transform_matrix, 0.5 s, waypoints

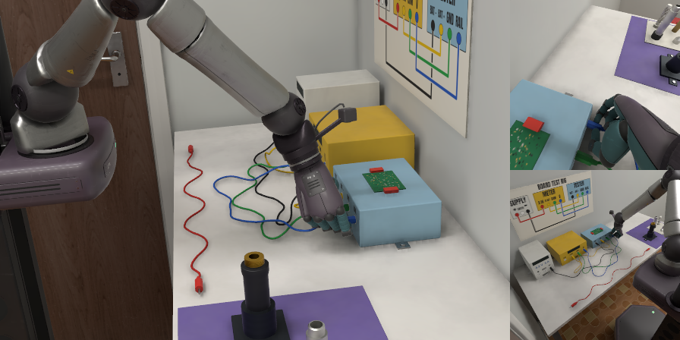R 578 -134 33, 42 37 -83, -1 -91 -41, 2, tips 15 35 105, 18 60 108, 7 45 63, -10 43 56, -22 42 51. Base. Camera 342 -1234 608, 6 92 -38, 99 -10 -7
matrix: 0.907 -0.007 0.421 0.578 -0.177 -0.914 0.366 -0.134 0.382 -0.407 -0.830 0.033; gripper: 0.002; thumb: 0.015 0.035 0.105; index: 0.018 0.060 0.108; middle: 0.007 0.045 0.063; ring: -0.010 0.043 0.056; little: -0.022 0.042 0.051
base: 0.000 0.000 0.000

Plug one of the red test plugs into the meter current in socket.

matrix: 0.907 -0.007 0.422 0.578 -0.178 -0.913 0.367 -0.135 0.382 -0.408 -0.829 0.032; gripper: 0.013; thumb: 0.017 0.027 0.107; index: 0.017 0.067 0.108; middle: 0.007 0.043 0.073; ring: -0.010 0.040 0.062; little: -0.021 0.039 0.058
